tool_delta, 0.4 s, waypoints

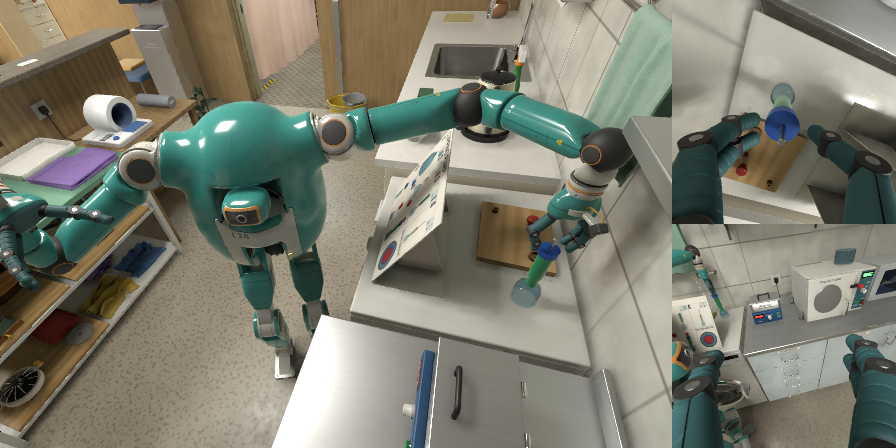R -492 404 390, 83 37 -41, -47 6 -88, 126, tips 0 -75 146, 12 74 147, -12 74 147. L 425 571 491, -1 100 1, -100 -1 -2, 50, tips 0 34 145, 12 -33 146, -12 -34 146. Base. Camera 777, -5 70 72, 100 7 0

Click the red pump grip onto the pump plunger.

R499500501500500500500 L489502481501503492501t500500501i500500500m500501501 B500500500
